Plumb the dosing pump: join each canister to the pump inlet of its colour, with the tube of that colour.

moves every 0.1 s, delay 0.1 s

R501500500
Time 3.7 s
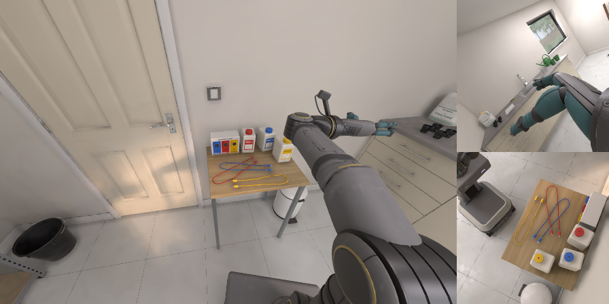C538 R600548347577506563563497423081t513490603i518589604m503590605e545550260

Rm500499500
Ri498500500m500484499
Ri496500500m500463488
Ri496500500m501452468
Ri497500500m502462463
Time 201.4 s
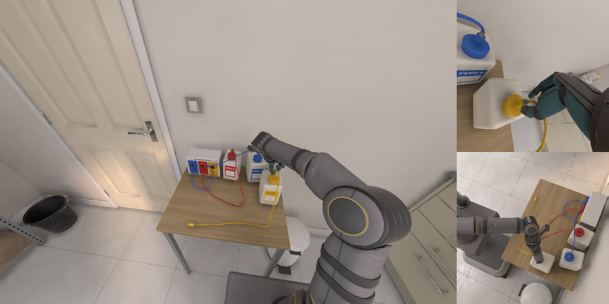C538 R549621367505600493585500553011t513523604i513556605m505537562e551558282

Rt500505499i500495499m499500500
Rt501512497i502489497m500500498
Rt499500500i500499500m499500500
Rt500507498i501493498m500500499
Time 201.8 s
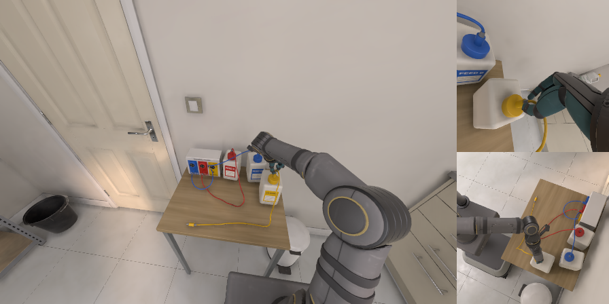C538 R549621367505600492585500553002t513529603i514549604m505537562e551558282

Rt499494502i498506502m500500501
Rt499494502i498507502
Rt499493502i498508502m500500501
Rt500497500i500503500
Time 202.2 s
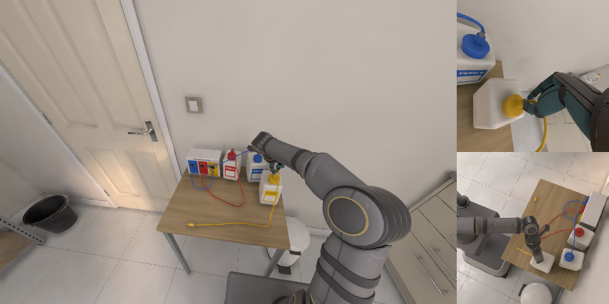C538 R549621367505600492585500553004t513527604i513551605m505537562e551558282

Rt501500500i500500499
Rt501506500i501495500
Rt500506500i500495500
Rt500506500
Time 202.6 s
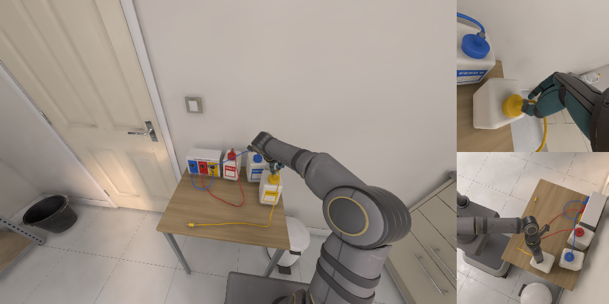C538 R549621367505600492585500553006t513527605i513552606m505537562e551558282

Rt500506500i501494500
Rt500506500i501494500
Rt500502500i500496500
Rt501505498i501495498
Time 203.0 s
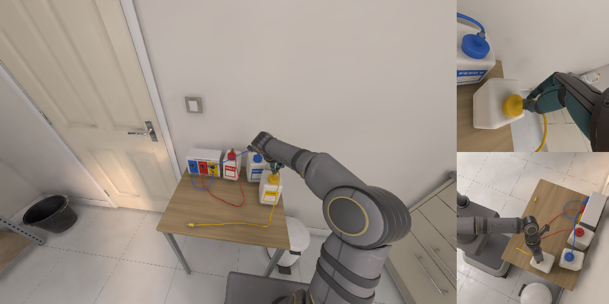C538 R549621367505600492585500553000t513531606i513548607m505537562e551558282

Rt501513496i502487496m500500497
Rt501516495i502485495
hold
Rm500500497
hold
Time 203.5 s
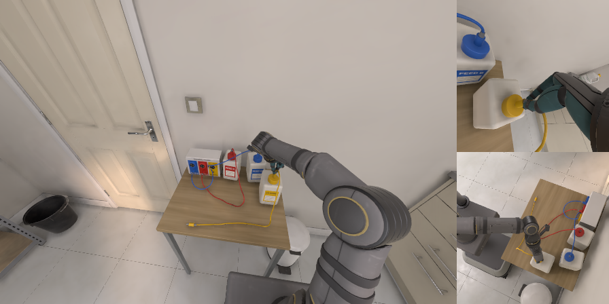C538 R549621367505600492585500553000t512532605i513547606m505537558e551558282

Rt502516495i503485495m500500497
hold
Rm500500497
R500503500t502523491i503478491
R500507500t502529487i503472486m500500498
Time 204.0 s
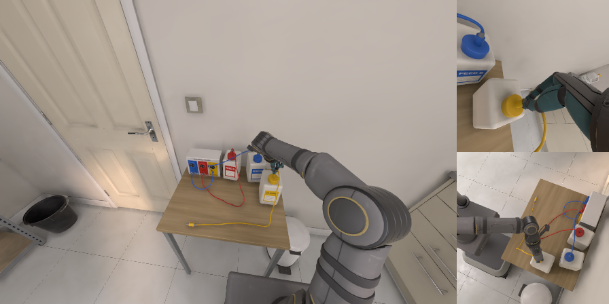C538 R549621367505600493585500553000t513532606i515546607m505537555e551558282

R500510500t503530486m500501498
R500513500i505473486
R500515500t504530486i505473486
R500517500
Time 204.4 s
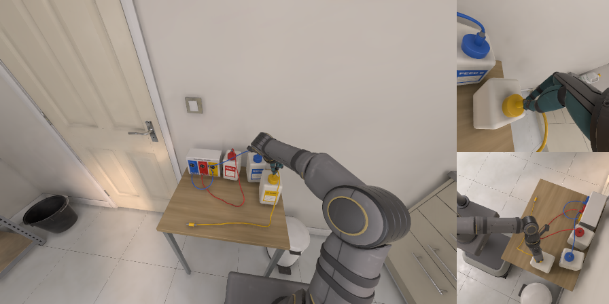C539 R553624368505600493586499552000t510533605i514544606m505538553e554560283

R498517500t507523489
R496519500
R495518500t508520490
R495513500t508520490
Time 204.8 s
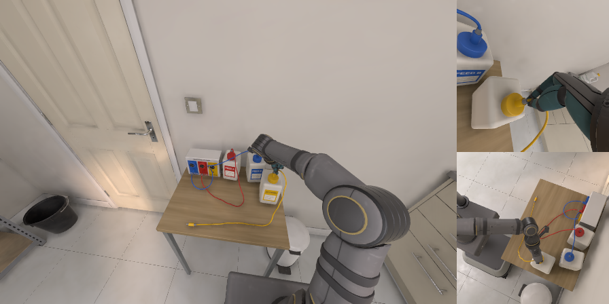C539 R554625369506600494586498551000t507541603i514540605m505538553e554560284

R495509501
R495506501i504479488
hold
R496506500
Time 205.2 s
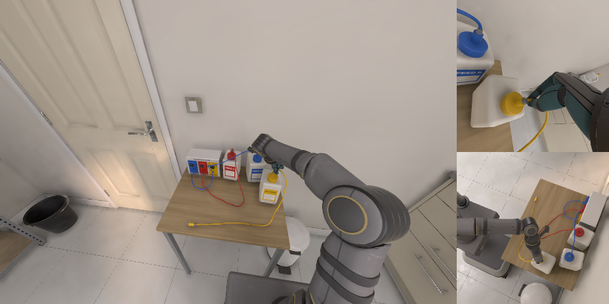C539 R554625368505600493586499551000t507541602i515540604m505538553e554560283

hold
hold
Ri504479488
hold
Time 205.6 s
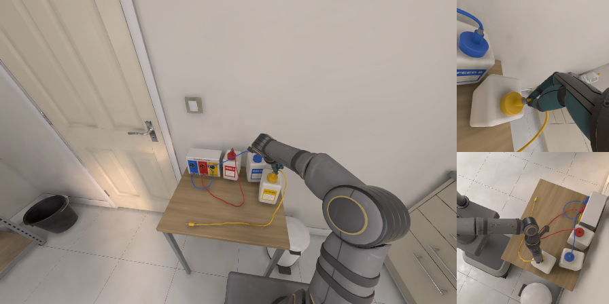C539 R554625368505600493586499551000t508541602i515540604m505538553e554560283

hold
hold
hold
hold
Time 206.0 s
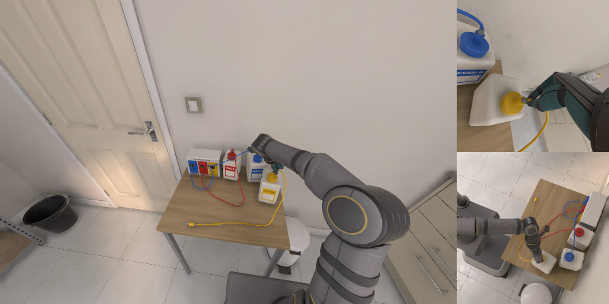C538 R549623368505600493585499553000t507541602i515540604m505538553e551559283

hold
hold
hold
hold
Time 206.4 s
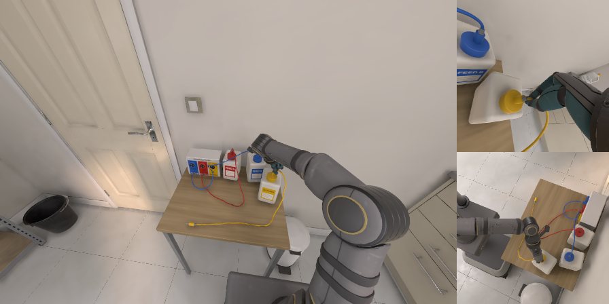C538 R549623368505600493585499553000t507541602i515539604m505538553e551559283

hold
hold
hold
hold
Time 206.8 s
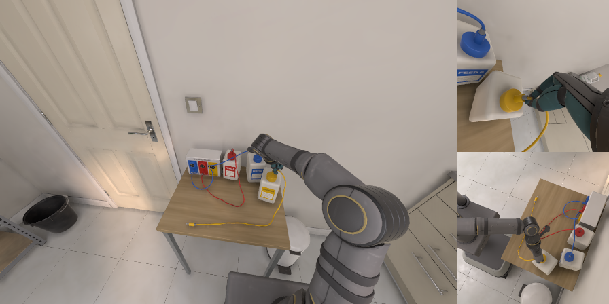C538 R549623368505600493585499553000t508541602i515539604m505538553e551559283

R499504499
hold
Ri504481490
R499500499t507511495i502489494m500500502
R499496499t506495500i500505500m500497504
R500494499t505484502i498516501m500499508
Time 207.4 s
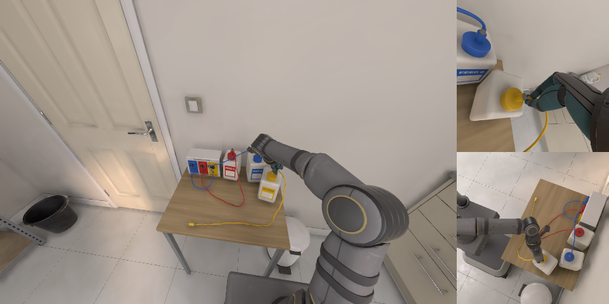C538 R549623368505600493585500553000t507541602i515539604m505538553e551559283

R500492499t505491503i498508502
Rt506488503i498511502m500500503
Rt502491501i499508501m500500502
Rm500500502
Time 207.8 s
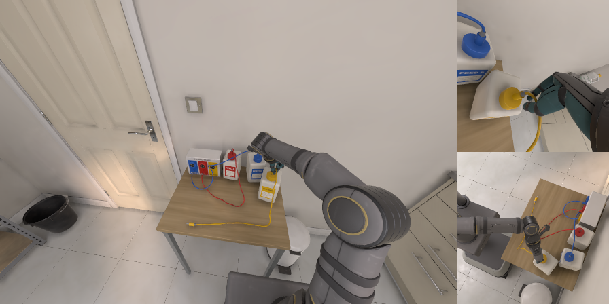C538 R549621367505600492585500553000t512530605i513549606m505536561e551558282

hold
hold
hold
hold
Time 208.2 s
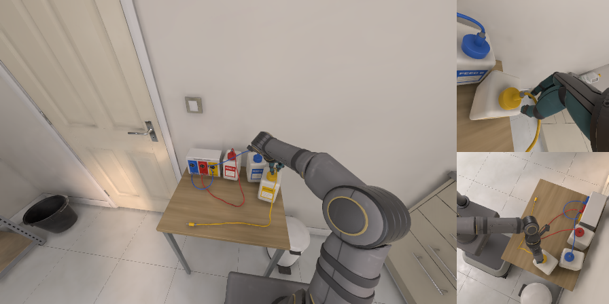C538 R549621367505600492585500553011t513523605i513556606m505536562e551558282

hold
hold
hold
hold
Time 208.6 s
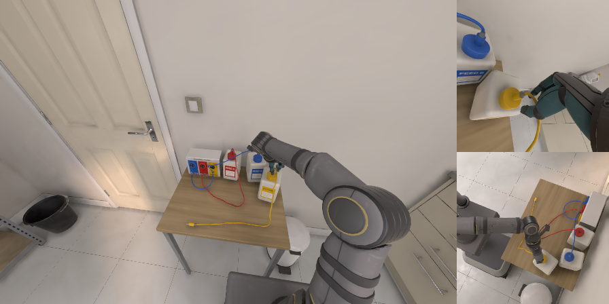C538 R549621367505600492585500553011t513523605i513556606m505536562e551558282

R500499504
R499499508
R498499511500499500500
R497500511
R498499508
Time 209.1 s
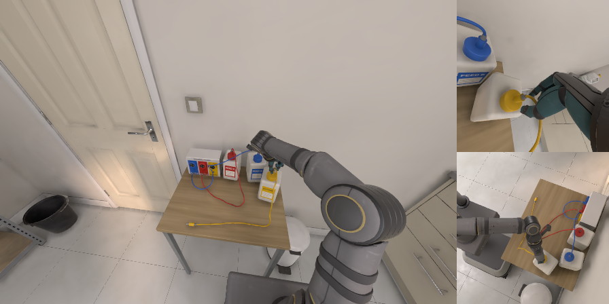C538 R548621369505600492585500553011t513523605i513556606m505536562e551559284

R498499506
hold
R500500502
hold
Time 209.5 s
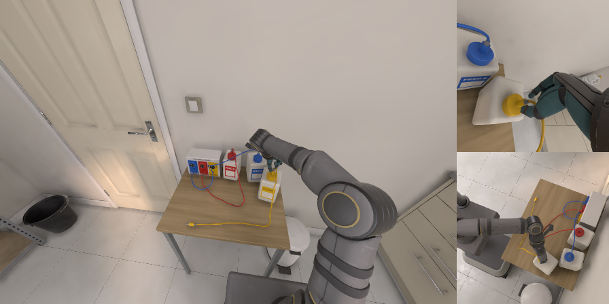C538 R547621372505600492584500554011t513523605i513556606m505536562e551561286

Rt500502500i500498500
Rt501508498i501492498m500500499
Rt500503500i500497500m501500500
Rm500501500
Rm500500501
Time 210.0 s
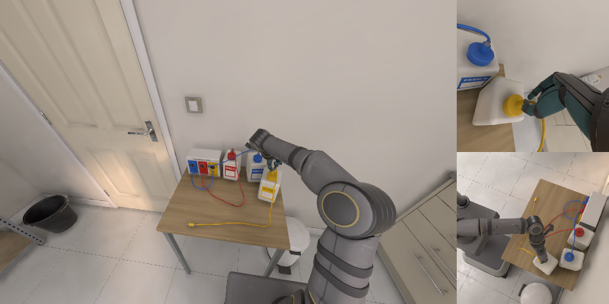C538 R547621372505600492584500554004t513527604i513551605m505536562e551561286

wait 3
Rt500506500i501493500
hold
Rt500506500i501493500
Rt500506499i501494499
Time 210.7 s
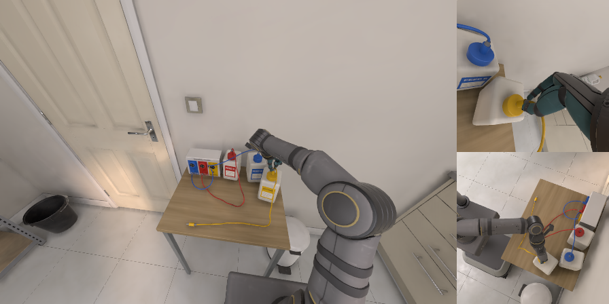C538 R547621372505600493584500554001t513529605i514549606m505537563e551561286

Rt500503499m500500499
Rt500509497i501490496m500500498
Rt501513496i502486495m500500497
Ri502486495
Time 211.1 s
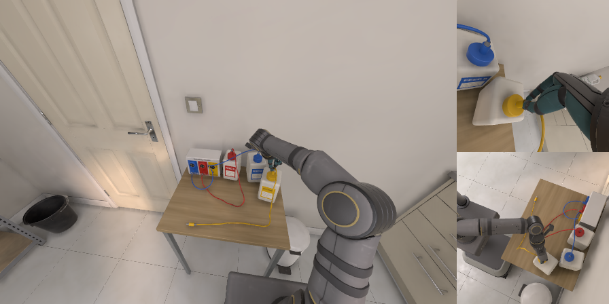C538 R547621372505600493584500554000t513530605i514547606m505537562e551561286

Rt501513496m500500497
Rm500500497
hold
Rt501509497i501491497m500499500
Rt500501499i500499499m500500503
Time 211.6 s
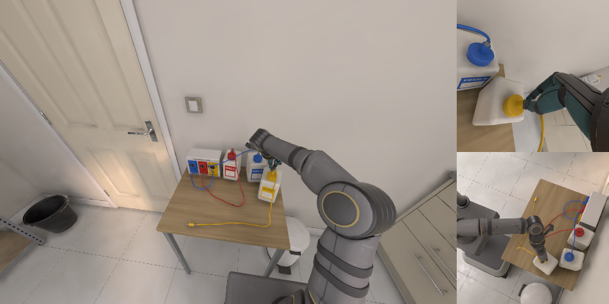C538 R547621372505600493584500554000t513531605i514546606m505537558e551561286

Rt500496499i499505499m500500504
Rt500495499i499506499m500501504
Ri499506499m500500502
Ri500504500
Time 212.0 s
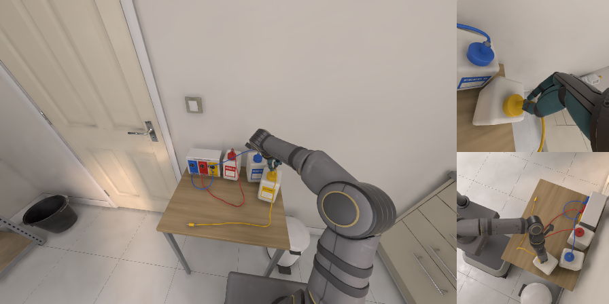C538 R547621372505600492584500554003t513528604i513550605m505537562e551561286

Rt500499500i500501500
hold
R501500500
R501500499
hold
R501500499
hold
